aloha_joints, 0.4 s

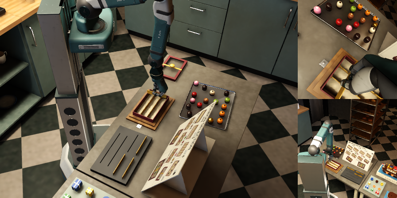R joints 20 62 125 -12 16, 354 -82 78, -42 32 -85, 70 -48 -53, 0, tips 18 50 122, 20 40 69, 5 49 119. Torso joints 860. Base. Camera 228 -1265 1231, 6 70 -71, 100 -6 2
[0.350, 1.078, 2.184, -0.216, 0.272, 0.00, 0.018, 0.050, 0.122, 0.020, 0.040, 0.069, 0.005, 0.049, 0.119, 0.860, 0.000, 0.000, 0.000]

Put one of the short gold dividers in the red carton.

[0.354, 1.110, 2.178, -0.254, 0.329, 0.00, 0.017, 0.057, 0.119, 0.020, 0.037, 0.069, 0.005, 0.046, 0.117, 0.860, 0.000, 0.000, 0.000]
